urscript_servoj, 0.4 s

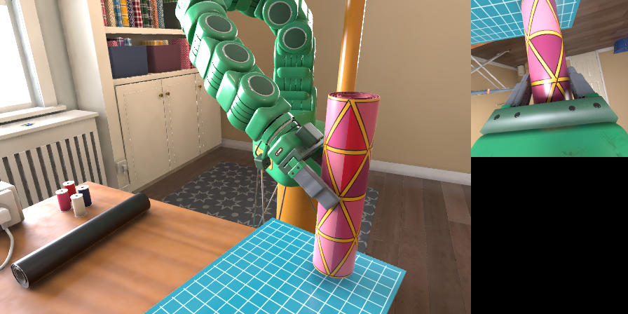R joints -62 9 31 29 4 9 -103, 245 574 176, -48 64 -60, -80 -60 0, 71. Camera 533 965 409, -26 -90 -35, -96 28 -2
servoj([-1.0818, 0.1615, 0.5331, 0.5099, 0.0661, 0.1603, -1.8005])
rq_move(63)

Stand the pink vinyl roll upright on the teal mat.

servoj([-1.0829, 0.1648, 0.5375, 0.5102, 0.0605, 0.1584, -1.8057])
rq_move(89)
